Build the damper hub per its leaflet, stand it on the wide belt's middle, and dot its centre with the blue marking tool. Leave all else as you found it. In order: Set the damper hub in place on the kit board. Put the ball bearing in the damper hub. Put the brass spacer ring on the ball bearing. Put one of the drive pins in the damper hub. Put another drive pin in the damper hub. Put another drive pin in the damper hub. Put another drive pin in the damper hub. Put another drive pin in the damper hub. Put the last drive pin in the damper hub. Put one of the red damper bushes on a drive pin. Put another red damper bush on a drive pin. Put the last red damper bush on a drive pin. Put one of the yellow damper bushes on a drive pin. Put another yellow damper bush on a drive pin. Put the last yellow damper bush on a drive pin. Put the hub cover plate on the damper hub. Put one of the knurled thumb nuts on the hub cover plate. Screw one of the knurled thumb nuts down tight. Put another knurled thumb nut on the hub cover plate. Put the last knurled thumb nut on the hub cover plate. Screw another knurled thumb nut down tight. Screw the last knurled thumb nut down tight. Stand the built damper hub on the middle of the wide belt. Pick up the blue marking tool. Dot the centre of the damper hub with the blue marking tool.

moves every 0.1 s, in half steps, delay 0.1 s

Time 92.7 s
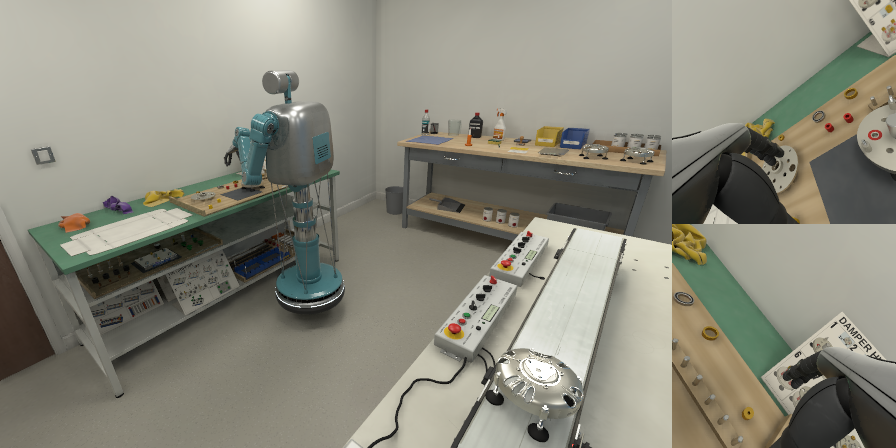C524 R370632882500600500411500546096t515488623i523605624m506606625e455618863 L341626778500600500589500454096t515512623i521394624m504394625e378630720

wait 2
Ri501500500
Ri502500500m501500500
Rm502500500
Rm502500500
hold
Ri501500500
hold
Ri500498501
R493504478500496500500t500505501i500491501m500494500 L489506487500508500500e485498472
R482512448500492500500t500511501i500486501m500488500 L474514468500522500500e472496433
R474520421500486500500t500512501i500488500m500488500 L462520453500532500500e475494414
R471522405500484500500t500513500i500490500m500488500 L457522448500536500500e488494417
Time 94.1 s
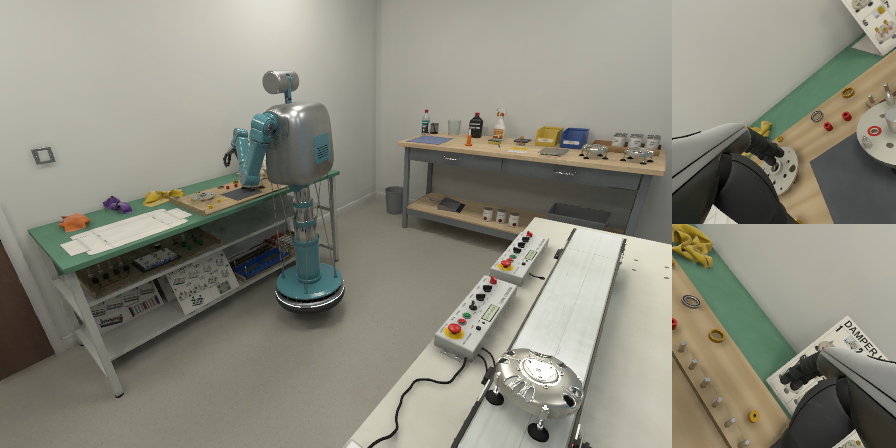C524 R369634877500600500410500543089t515494624i524596626m506600625e454619861 L339627776500600500585500448096t515512623i521394624m504394625e375629713

R471524401500484500500t500512500i500489500m500488500 L459522449500536500500e492492421
R471524401500484500500t500512500i500489500m500488500 L461522450500536500500e494488426
R469524400500482500500t500506500i500501500 L459524449500536500500e493486431
R468524402500482500500t500510499i500497499m500496499 L459524449501534498500
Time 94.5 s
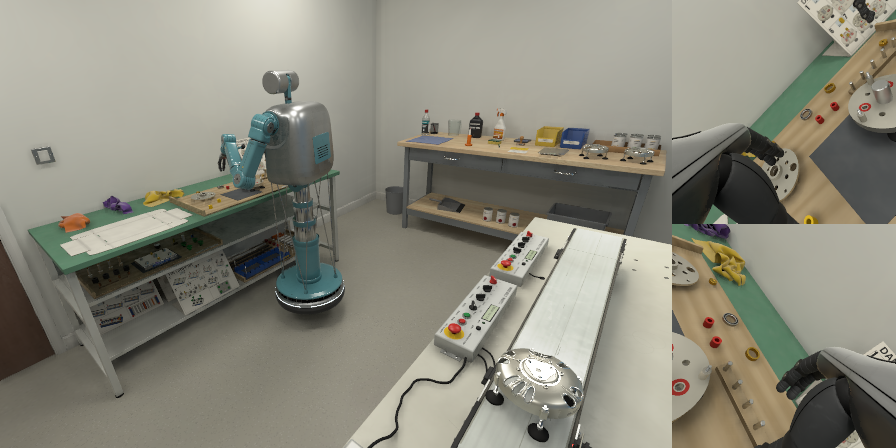C524 R363639857500600500405500532059t515509624i524582626m506584625e450624854 L330632765500600499568500427096t515512623i521394624m504394625e373627696

R468524402498482499500t500501500i500497500m500498500 L459522449501534498500
R468522402497484501500t500503500m500497500 L458520451502534501500
R472522408499484502500t500507500i500497500m500496500 L458520451502534501500
R475520419500486500500t501521497i499491499m500490498 L460520452500534500500
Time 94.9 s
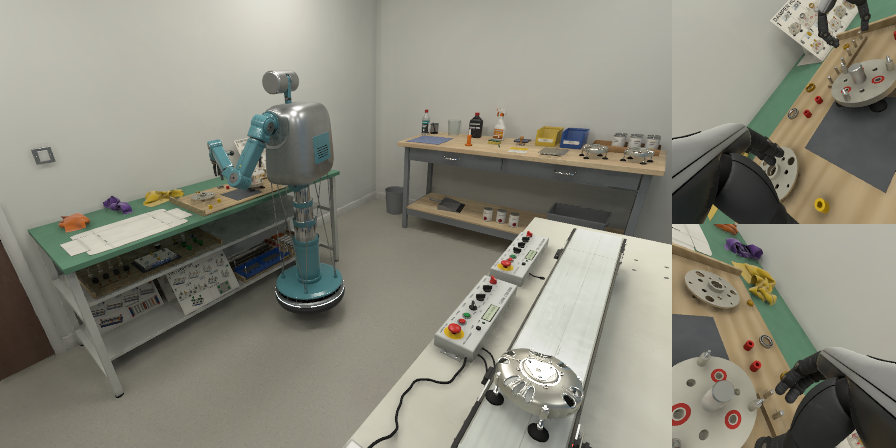C524 R356644835500600500402500520050t515515624i524579626m506580625e443627845 L321637754500600500547500412096t515512623i521394624m504394625e371623684

R484512444500490500500t500503500i500497500m500498500 L471516464500524500500
R492506476t500493501i500502500m500502501
hold
hold
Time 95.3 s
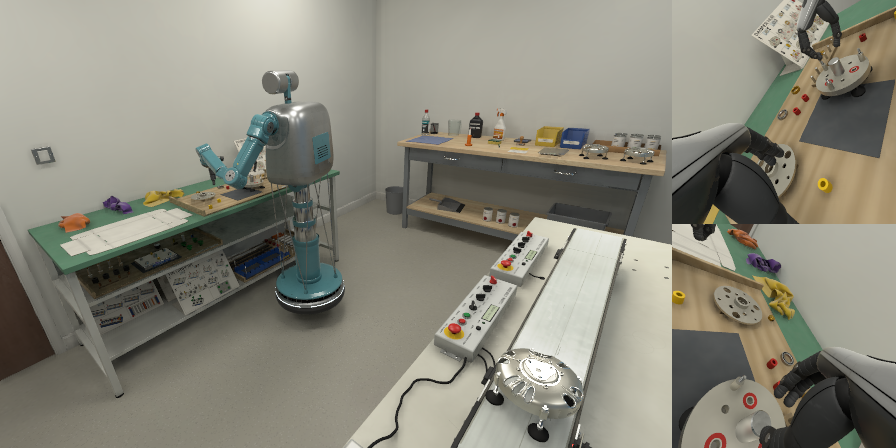C524 R352647823500600500401500513038t515522624i523575625m506575625e439628840 L315640746500600501531500405096t515512623i521394624m504394625e368619678

R499502502t500498500 L500500500
R497520501
R497540501
R499544502
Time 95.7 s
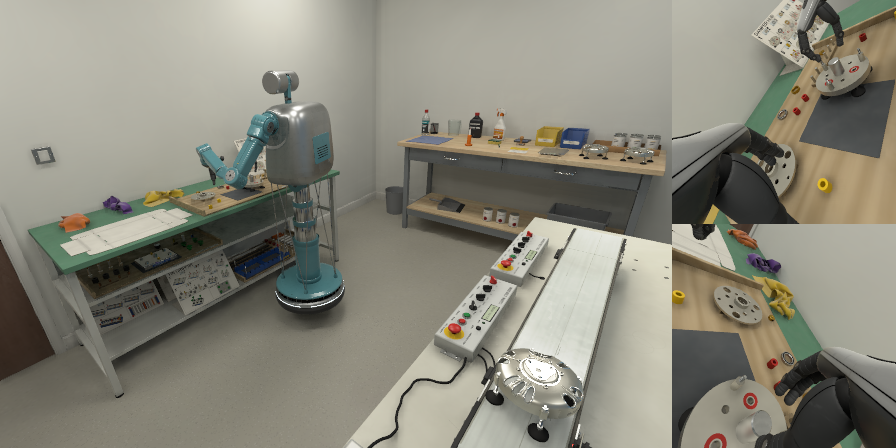C524 R352648823500600500401500513046t515517625i523577625m506577625e440629840 L315640746500600500531500405096t515512623i521394624m504394625e368619678

R499540502
R500536500
R500534500
R500520500
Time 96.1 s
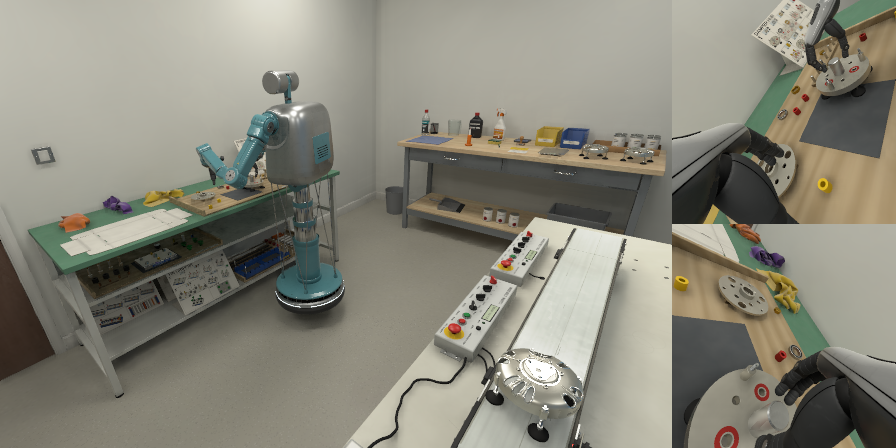C524 R352657823500600500401500513046t515517625i523577625m506577625e443630839 L315640746500600500531500405096t515512623i521394624m504394625e368619678

hold
hold
Rt500504500i500498500m500497500
Rt500506500i500495500m500495500
Rm500495500
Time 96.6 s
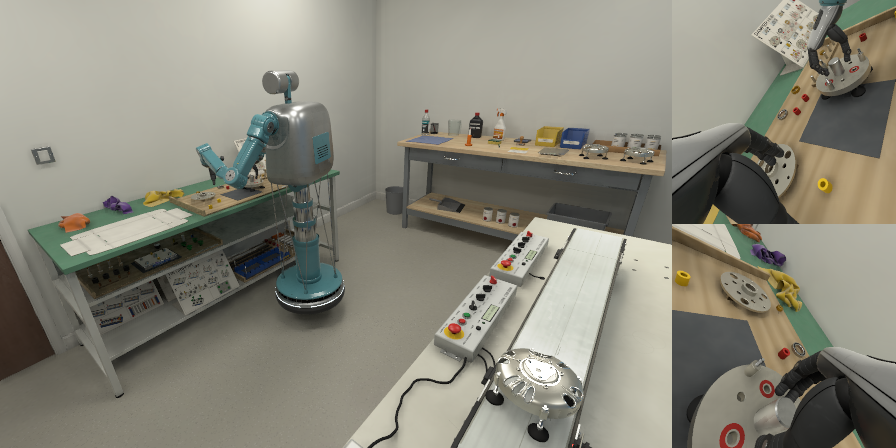C524 R351660823500600500401500513045t515517625i523577625m506576625e444630838 L315640746500600500531500405096t515512623i521394624m504394625e368619678

Rt500505500i500496500m500495500
Rt500505500i500496500m500495500
Rt500505500i500496500m500495500
Rt500505500i500496500m500495500
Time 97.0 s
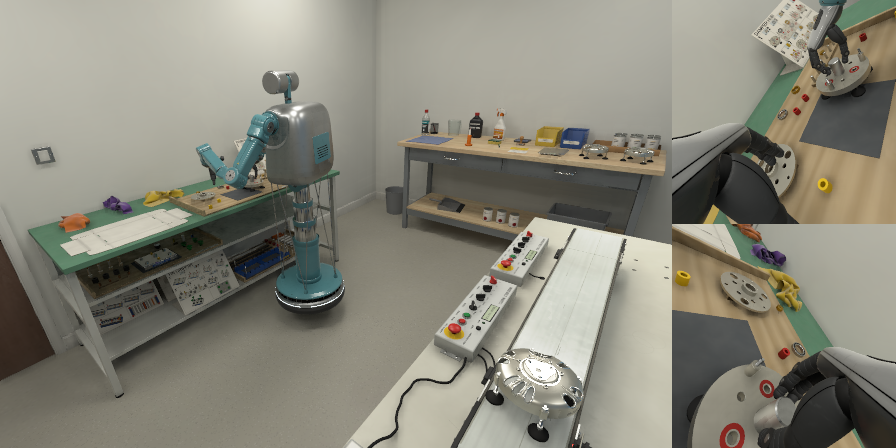C524 R352660823500600500401500513032t515524625i523571625m506570626e444630838 L315640747500600500531500405096t515512623i521394624m504394625e368619678

Rt500505500i500496500m500495500
Rt500500499i500496500m500500499
Ri500496500
Rt500508498i500498499m500495498
Rt501521495i499493498m500489497
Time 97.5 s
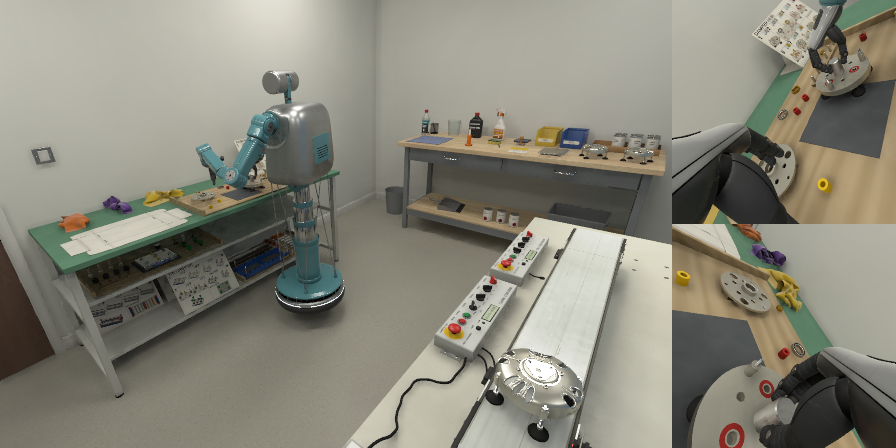C524 R351660823500600500401500513026t515526624i524566626m506567625e444630838 L315640747500600500531500405096t515512623i521394624m504394625e368619678

Rt502527492i499489497m500486496
R500496500
R500490500m499487495
R500482500i498489496
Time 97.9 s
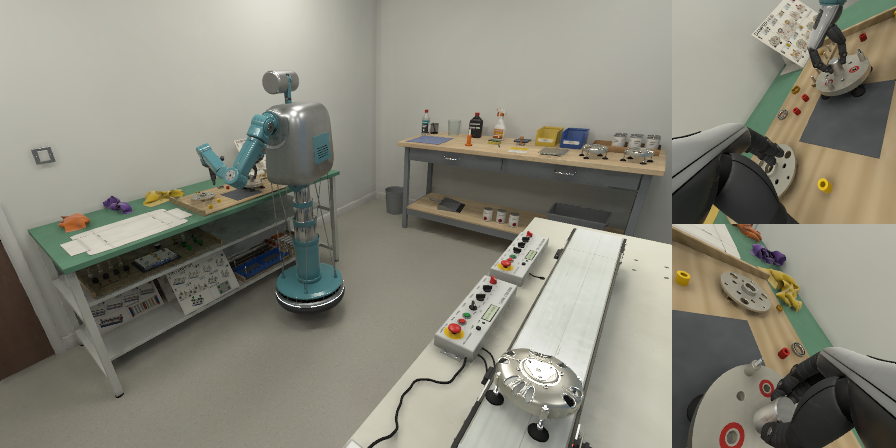C524 R352659824500600500401500513022t516529624i524566625m507566626e444630838 L315640747500600500531500405096t515512623i521394624m504394625e368619678

R496474498499498502500t503527489i498487495m499484493
R489464490499492502500t503530488i498486495m500483493
R483462482500482500500t504534486i497484495m500482492
R477466474500474500500
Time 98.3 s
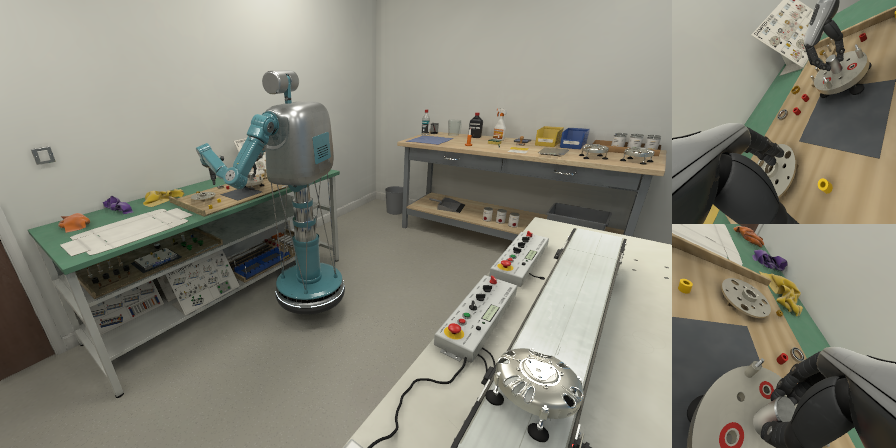C524 R351655822500600500400500508021t516529624i524565625m506566626e442629839 L315640747500600500531500405096t515512623i521394624m504394625e368619678

R474478473500470500500
R471490469499468502500t503533485i498484494
R469494465499466502500e466478518
R470496466500466500500e463472528
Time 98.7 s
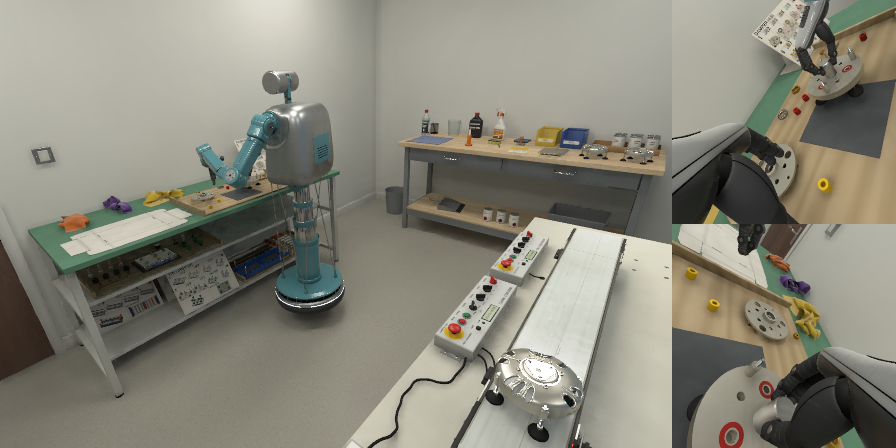C524 R345653816500600500401500486021t516530625i524566625m506566626e435627840 L315640747500600500531500405096t515512623i521394624m504394625e368619678

R472498472500468500500e464476522
R476506474500474500500e470486505
R478510473499482502500e477492492
R485512481499490502500
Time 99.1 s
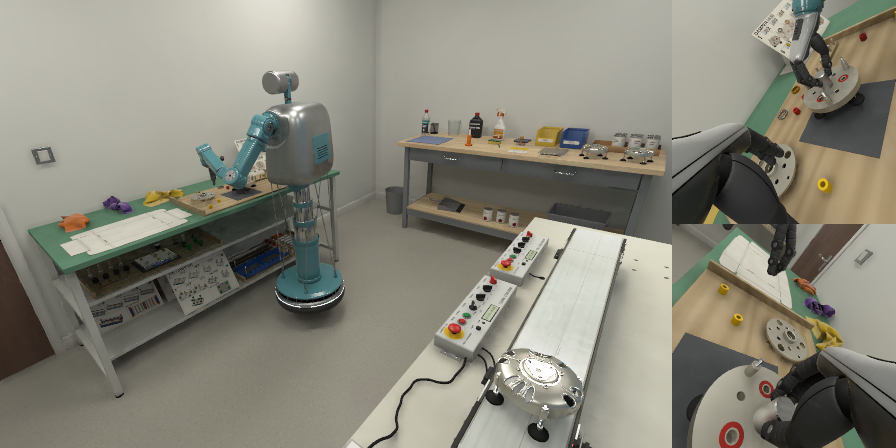C524 R339655810501600500406501465021t516530624i525565625m506566626e427622844 L315640747500600500531500405096t515512623i521394624m504394625e368619678

R495510493
R500510500500498500500
R500510500
hold
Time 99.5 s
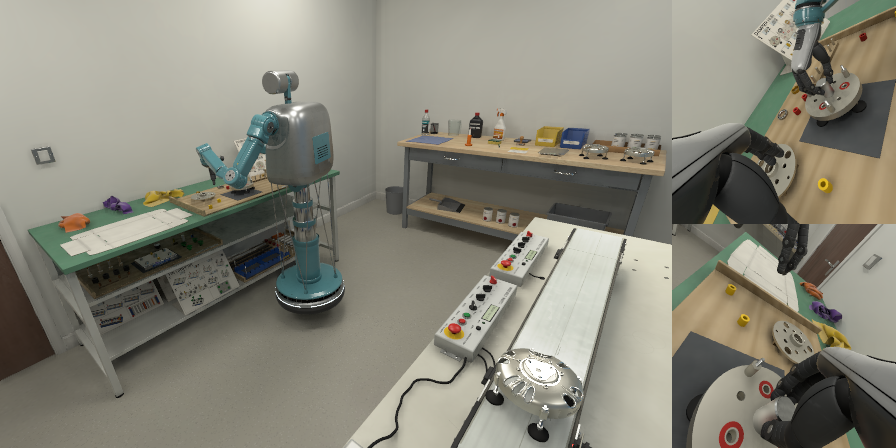C524 R338659808500600500408500461021t516530624i525565625m506566626e426622842 L315640747500600500531500405096t515512623i521394624m504394625e368619678

R500498500
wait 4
Li501500500m501500500
Li502500500
Li502500500m502500500
hold
hold
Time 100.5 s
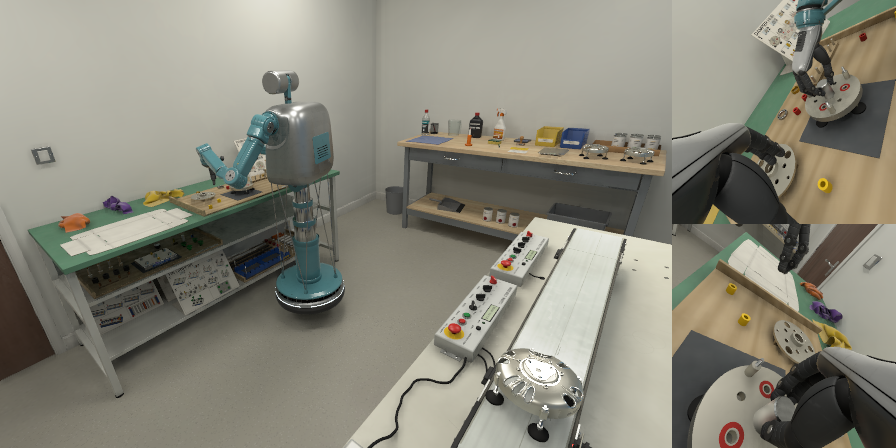C524 R338659808500600500408500461021t516530624i525565625m506566626e426622842 L315640747500600500531500405096t515512623i523394624m506394625e368619678

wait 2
R500502500t502526490i497488496m499486494 L478500511500502500500t500498501i501506501m500503500
Rt500509498i499496499m500495498 L454500523t500492501i501511501m500508500
Rt500499500i500501500m500501500 L447502528t500488501i500514500m500512500
Rt500499500i501501500 L453502525t500487501i500512500m500512500
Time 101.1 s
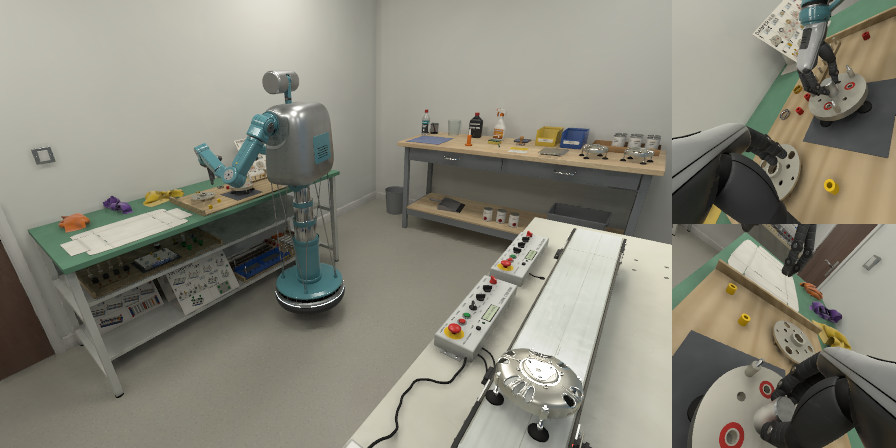C524 R337659808500600500408500462022t516529625i524566625m506566626e426622842 L310640749500600500530500405096t515510624i524401625m506397625e364618682

Rt500499500i500502500m500502500 L472500515i500505500m500512500
R502496501t500499500i500502500m500502500 Li500506500m500506500
R500472500t500494500i500506500m500506500 Lt500497498i500504500m500505500
R500446500t500496500i500503500m500503500 Lt500503499i500501500m500501500
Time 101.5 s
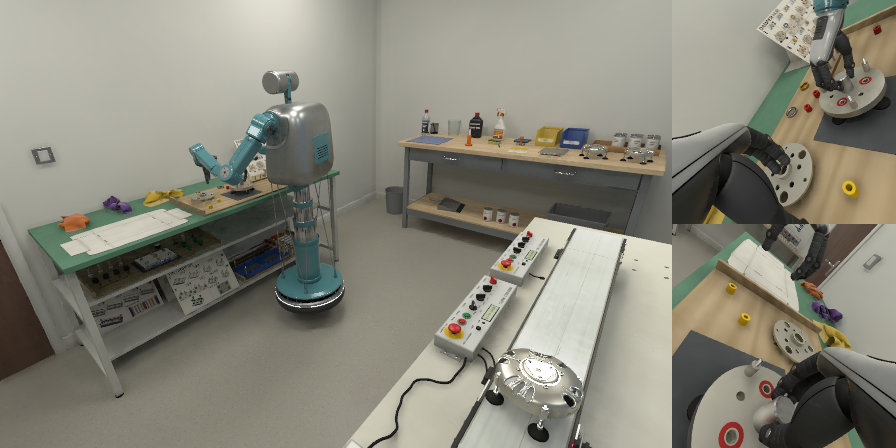C524 R337659808500600500408500462027t516526625i525568625m506568626e426622842 L304640752500600500530500405069t515496625i524413625m506412625e360617686

R500432500t499493499i499507500m500505499e482474526 Lt500493500i500505500m500507499
R500434500t499496499i499504500e479470532 Lt500498500i500501500m500502500
R500458500i499502500e485480519 Lt500495500
R501486498i500499500 Lt500492500i500503500m500503500
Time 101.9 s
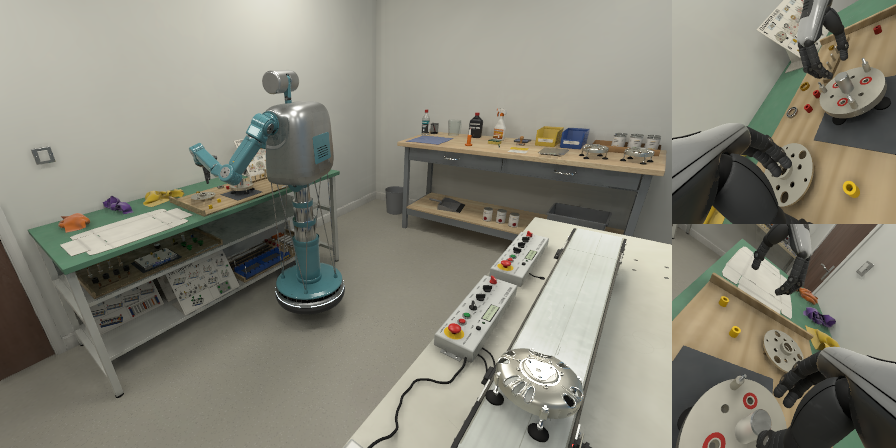C524 R337646808500600500408500462040t516520624i524575625m506574625e422617847 L304640752500600500530500405061t515493625i524417625m506417625e360617686

Lt500498500i500499500m501500500
Lm500499500
B500500499
B501502491
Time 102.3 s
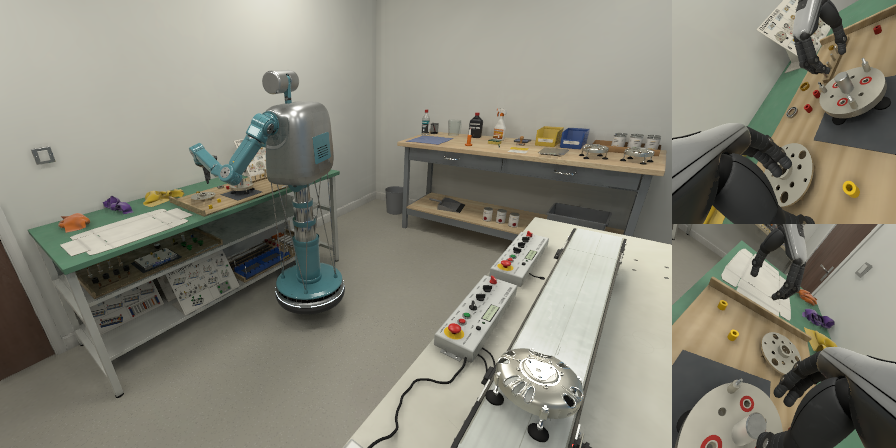C524 R338644808500600500408500462041t515519624i524574625m506575625e422617847 L304640752500600500530500405058t515489625i524417625m507417625e360617686

Lt500501500 B504505477
B507508462
B510511449
B511514439
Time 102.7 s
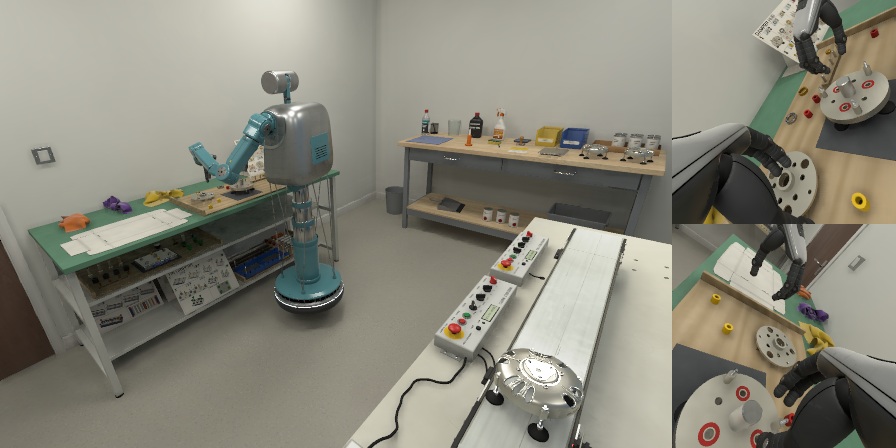C524 R339644815500600500405500470041t515519624i524574625m506575625e428617847 L301640763500600500522500402060t515490625i524416625m506416625e349617694

B512515434
B512514433
B512513437
B511512444
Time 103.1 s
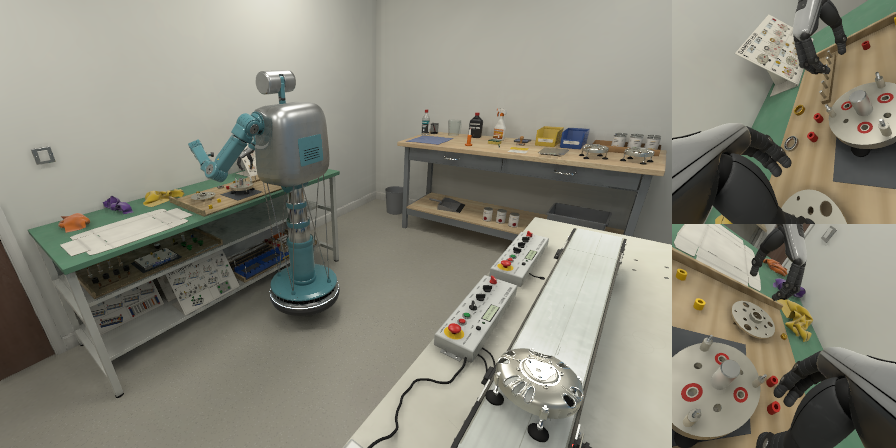C524 R344644830500600500401500487041t515519624i524574625m506575625e436617846 L297640785500600500504500400060t515490625i524416625m506416625e334617707

B508510454
B505507468
B503503484
hold
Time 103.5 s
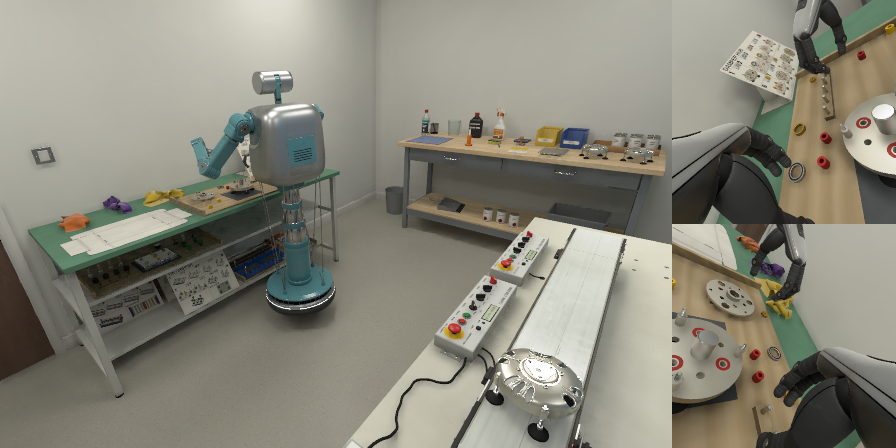C524 R350644841500600500400500502041t515519624i524574625m506575625e443617844 L297640804500600500490500401060t515490625i524416625m506416625e322617721

hold
hold
hold
hold
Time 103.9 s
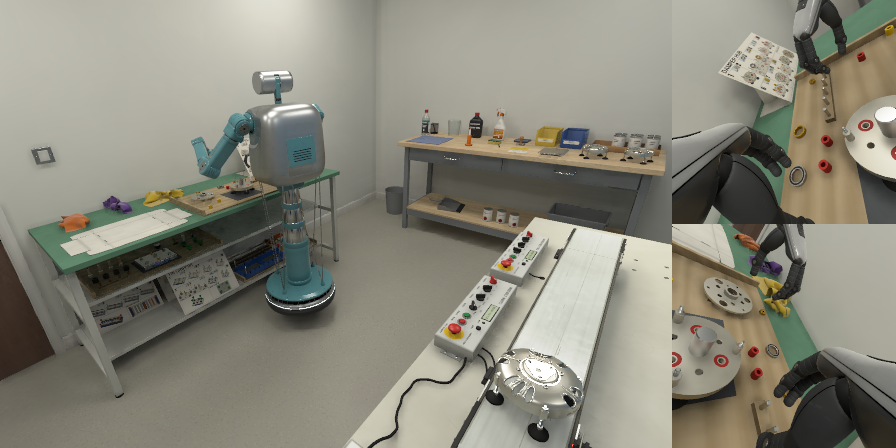C524 R351644842500600500400500502041t515519624i524574625m506575625e444617844 L298640804500600500489500401060t515490625i524416625m506416625e322617721

R505500503 L500504504500498500500
R527498517 L495520527500490500500
R553498533500502500500 L491540552500478500500
R573496545500504500500 L489554571500470500500
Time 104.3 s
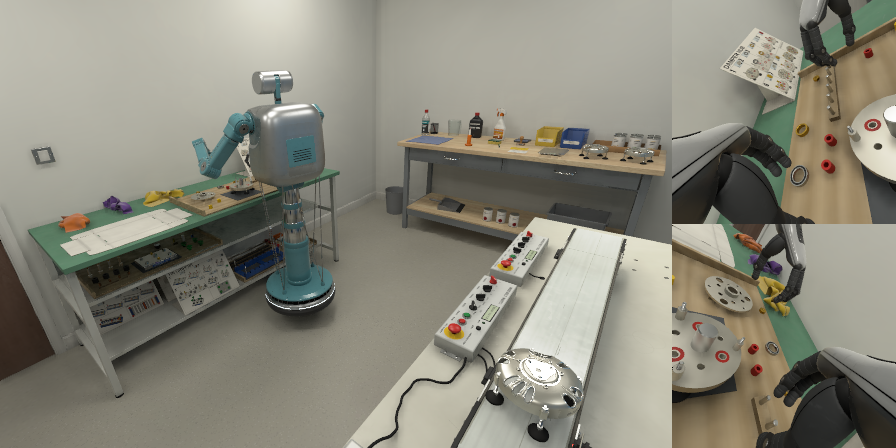C524 R355644844500600500400500503041t515519624i524574625m506575625e446617844 L297643808501600500494500400060t515490625i524416625m506416625e322617723

R581494552500504500500 L487562579499468502500
R584496551 L487564581499468502500
R584496551498504499500 L487562579501466503500
R583494553 L489556573501470503500
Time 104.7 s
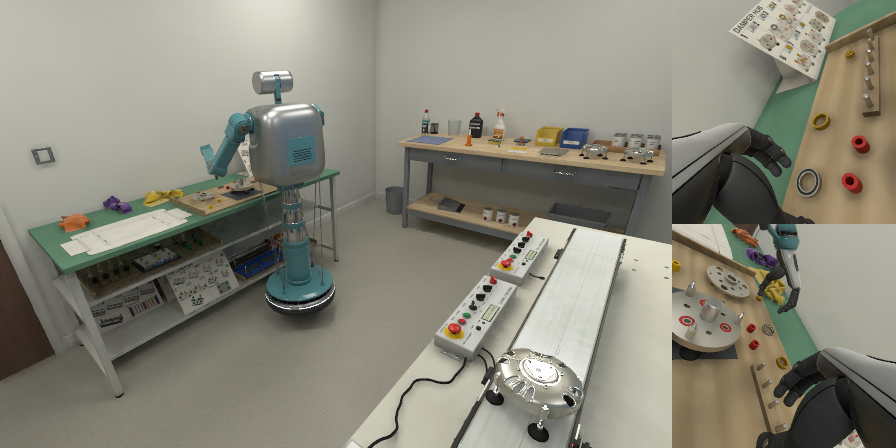C524 R374643856500600500400500506041t515519624i524574625m506575625e467616850 L294658827501600500521499402060t515490625i524416625m506416625e329620740

R583494553500504500500 L491546561501476503500
R584496551 L493526535502484501500
R584496551500504500500 L496510512
R584494551
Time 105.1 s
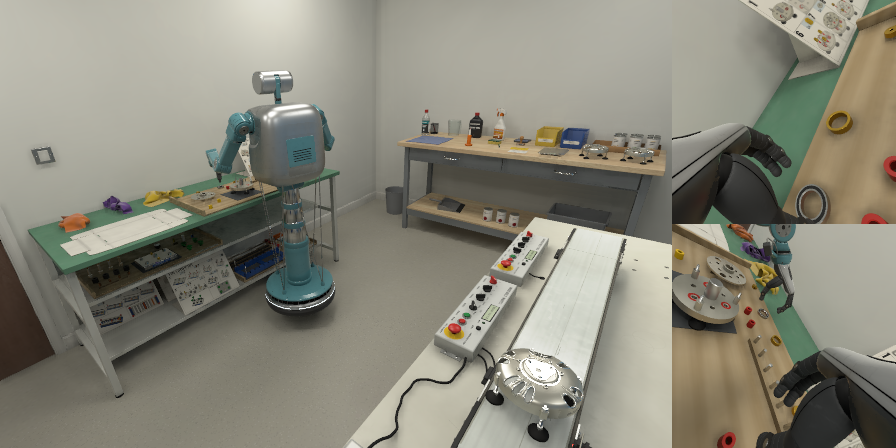C524 R390642866499600500400499508041t515519624i524574625m506575625e480612851 L292664835501600500532500405060t515490625i524416625m506416625e331619748

R582494550499504497500
R572496547 L500500500
R559498538500502500500
R533498522
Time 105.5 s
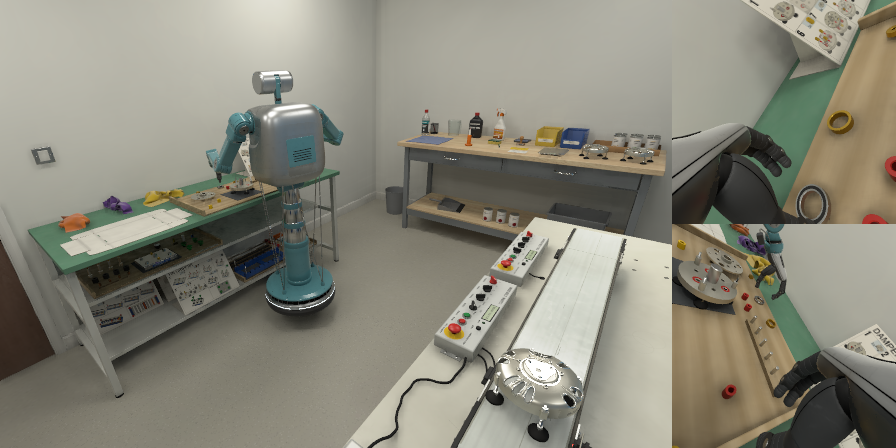C524 R407641876500600500401500510041t515519624i524574625m506575625e496604852 L292664835500600500532500405060t515490625i524416625m506416625e332619749

R512498507
hold
hold
hold
Rt500497501i499505501m500495498
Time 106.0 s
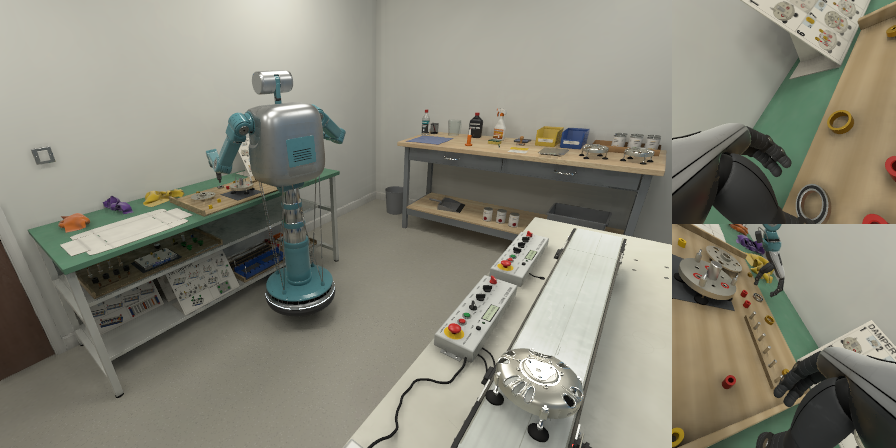C524 R409640878500600500401500510041t515519624i524574625m506575625e499602852 L292664835500600500532500405060t515490625i524416625m506416625e332619748

Rt500487502i497515502m499481487
Rt500478501i494524500m499473471
Rt500475498i494522498m500476457
Rt500481497i494516497m501488469
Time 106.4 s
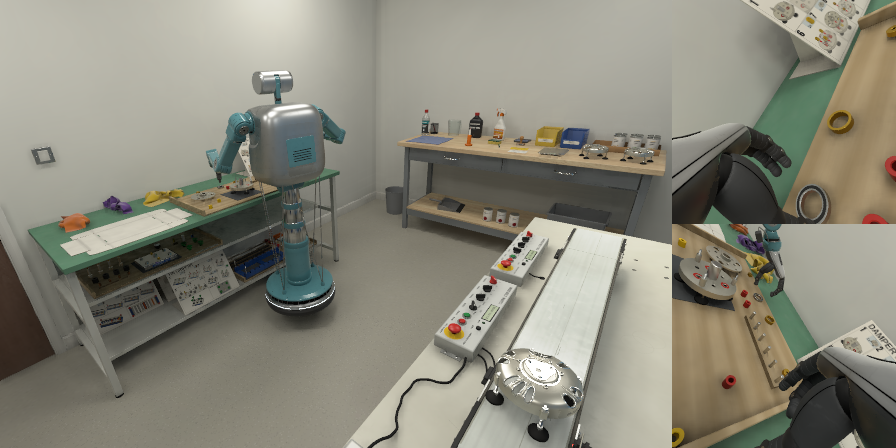C524 R409640878500600500401500510055t515502626i520594627m505550602e499602852 L292664835500600500532500405060t515490625i524416625m506416625e332619748

Ri497508498m501499483
Rm500500492
hold
Rt500508502i500497501m500499498 L500504500
